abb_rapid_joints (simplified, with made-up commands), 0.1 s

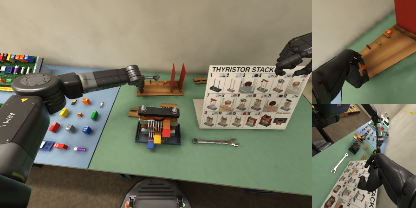R joints 140 70 -123 81 -41 96 104, 407 -404 316, 0 0 -100, 0 100 0, 17, tips 17 25 107, 17 69 108, 6 44 75, -10 40 66, -21 39 59. L joints 85 21 -102 73 50 -55 70, 634 82 25, 0 0 -100, -100 0 0, 4, tips 18 -33 106, 19 -60 108, 7 -44 66, -9 -40 59, -21 -40 53. Torso joints 260. Base. Head 0 48. Camera 105 -2 562, 62 0 -79, 0 -100 0
T_ROB_R: MoveAbsJ [139.7,70.2,-122.8,80.7,-40.8,95.8,103.9], v10, fine, tool0;
T_ROB_R: g_MoveTo 17.0;
T_ROB_R: Set_thumb [17.1,24.5,106.7];
T_ROB_R: Set_index [17.3,69.4,108.0];
T_ROB_R: Set_middle [6.0,43.7,74.5];
T_ROB_R: Set_ring [-9.7,39.9,65.8];
T_ROB_R: Set_little [-21.4,39.4,59.3];
T_ROB_L: MoveAbsJ [85.5,20.6,-101.8,72.8,50.5,-55.3,69.9], v10, fine, tool0;
T_ROB_L: g_MoveTo 3.7;
T_ROB_L: Set_thumb [18.1,-32.9,106.2];
T_ROB_L: Set_index [19.0,-59.7,107.7];
T_ROB_L: Set_middle [6.7,-43.5,66.2];
T_ROB_L: Set_ring [-9.5,-39.9,58.8];
T_ROB_L: Set_little [-21.2,-40.0,53.3];
Set_torso [259.5];
Set_base [0.0,0.0,0.0];
Set_head [0.0,47.9];

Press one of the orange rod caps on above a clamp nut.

T_ROB_R: g_MoveTo 17.1;
T_ROB_R: Set_thumb [17.6,23.7,106.4];
T_ROB_R: Set_index [17.3,69.3,108.1];
T_ROB_R: Set_middle [6.0,43.7,75.0];
T_ROB_R: Set_ring [-9.8,40.1,65.2];
T_ROB_R: Set_little [-21.2,39.5,59.4];
T_ROB_L: MoveAbsJ [87.1,21.3,-100.7,74.3,52.0,-57.1,68.9], v150, fine, tool0;
T_ROB_L: g_MoveTo 0.0;
T_ROB_L: Set_thumb [18.8,-41.7,102.0];
T_ROB_L: Set_index [20.0,-50.7,102.7];
T_ROB_L: Set_middle [6.7,-43.5,64.0];
T_ROB_L: Set_ring [-9.5,-40.9,56.6];
T_ROB_L: Set_little [-21.1,-40.8,52.1];
Set_base [0.1,0.0,0.0];
Set_head [0.1,48.0];
